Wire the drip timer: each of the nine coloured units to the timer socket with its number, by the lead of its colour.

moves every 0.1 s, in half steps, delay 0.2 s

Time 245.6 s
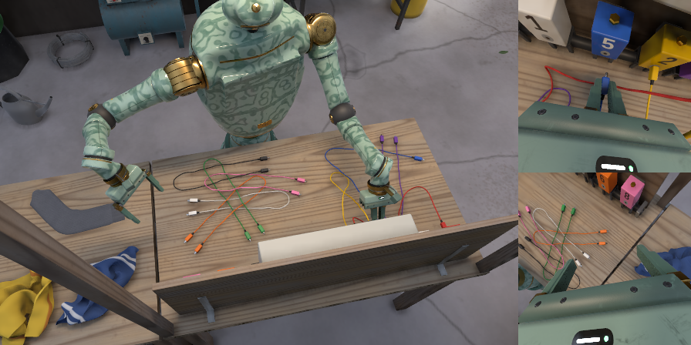C560 R417767372546585475452500412110e370754446 L601811372511582444402500480012e576783471

L503506499
L502502501
hold
hold
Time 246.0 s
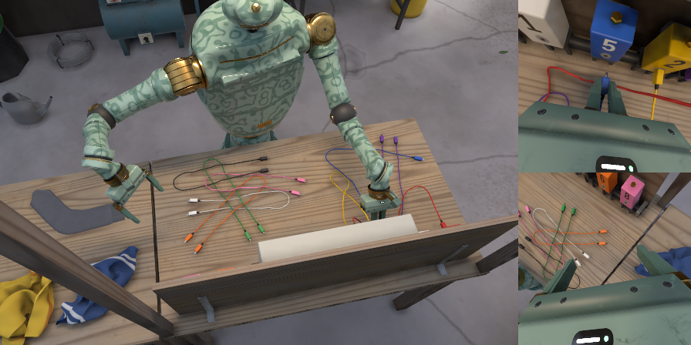C560 R417767372546585475452500412110e370754446 L602813371511582444402500480012e577782470

hold
hold
hold
hold
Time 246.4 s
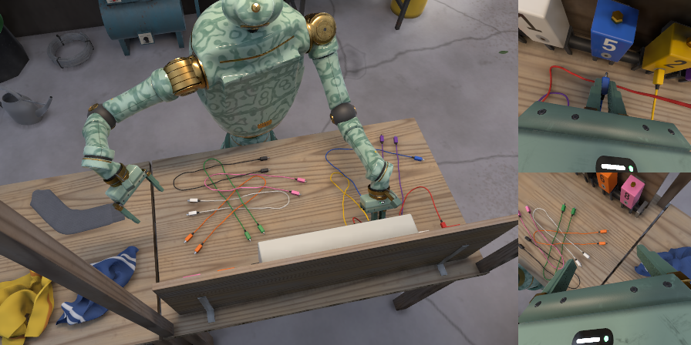C560 R417767372546585475452500412110e370754446 L602813371511582444402500480012e577782470

L502498501
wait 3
L506498492
L511498481500502500500
L512496475
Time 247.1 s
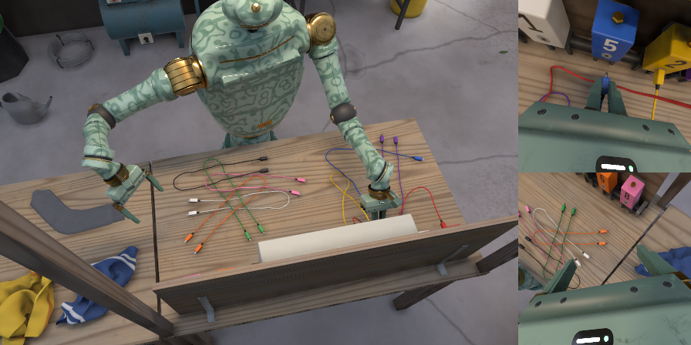C560 R417767372546585475452500412110e370754446 L602813371511582444402500480012e577781470

L512498475
L510500478
L505502482
L504502481
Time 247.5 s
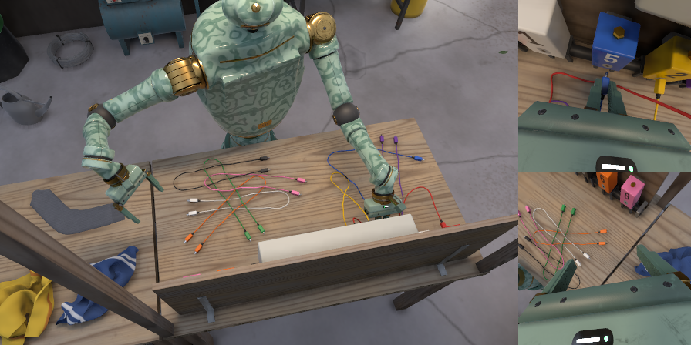C560 R417767372546585475452500412110e370754446 L605813366511582444402500481012e578776465

L503498478
L506498477
L505500475
L505500479
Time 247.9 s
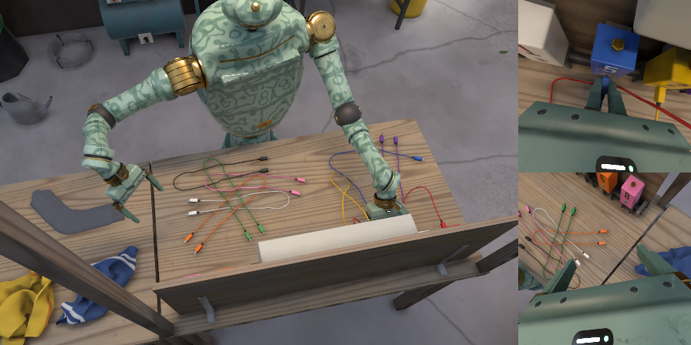C560 R417767372546585475452500412110e370754446 L606813363511583445402500481012e579772461

hold
L502500494
L501500503
L499500504
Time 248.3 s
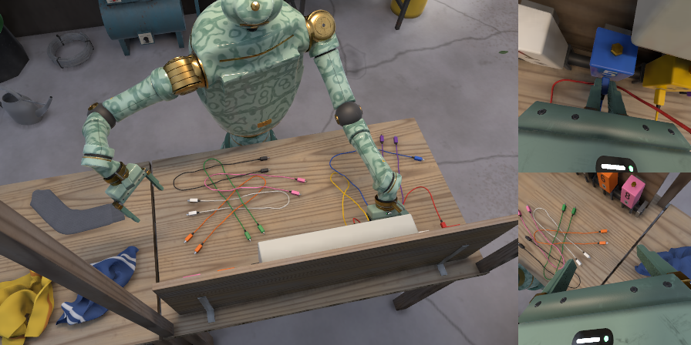C560 R417767373546585475452500412110e370754446 L606813362510583445402500481012e579771460

hold
hold
hold
hold
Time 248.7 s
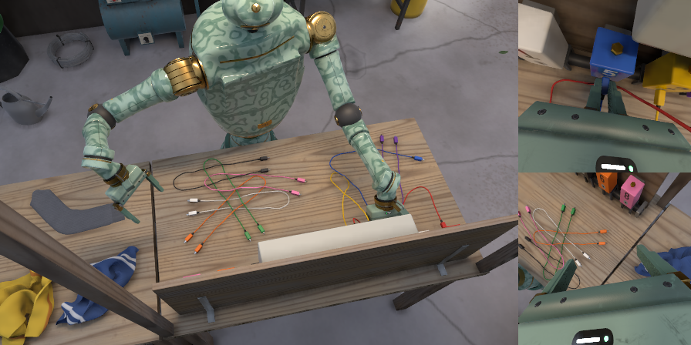C560 R417767372546585475452500412110e370754446 L606813362511582444402500480012e578773462

hold
L499498504500500500515
hold
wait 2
L498490506
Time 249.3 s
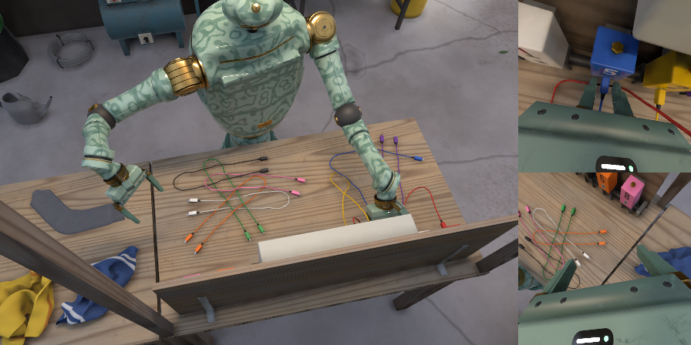C560 R417767372546585475452500412110e370754446 L606813363511582444402500480027e578774462

L496474519
L492454536
L490434554
L487426569
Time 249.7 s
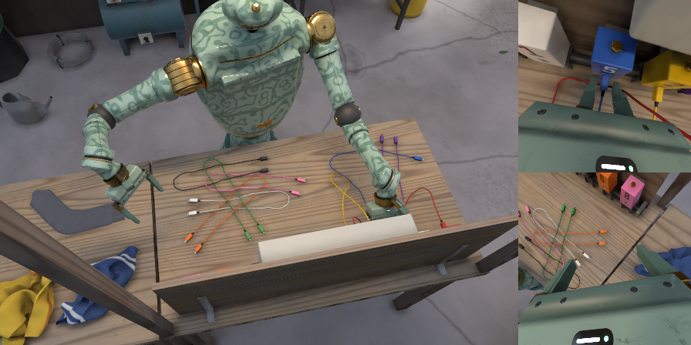C560 R417767372546585475452500412110e370754446 L605811364511582444402500480027e578775464

L485428582
L483432588500512500506
L481436589497534501500
L483444578496554499500
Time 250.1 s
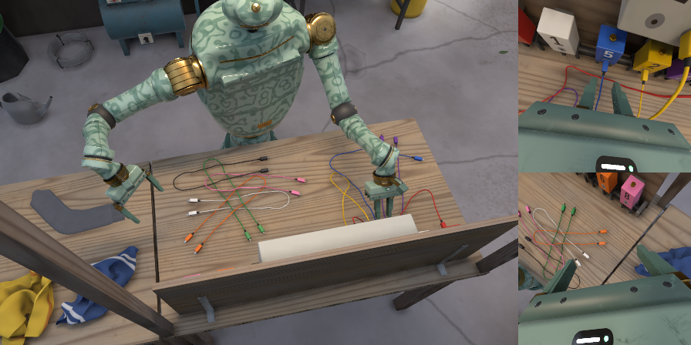C560 R417767372546585475452500412110e370754446 L602794380511581443402500481027e576784473

L486454563493568500500
L489462555493574500500
L489470555493576500500
L491478559493576503500
